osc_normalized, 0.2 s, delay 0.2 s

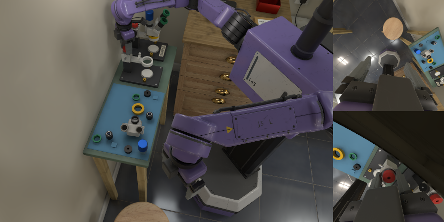R 381 -583 166, 0 1 -100, 1 -100 -1, 41. L 576 113 405, 0 0 -100, 0 -100 0, 94. Camera 749 259 1012, -34 -44 -83, -85 53 6

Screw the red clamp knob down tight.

[0.001, 0.000, 0.002, -0.001, -0.007, 0.649, 0.13, 0.000, 0.000, 0.000, 0.000, 0.000, 0.000, -1.00]
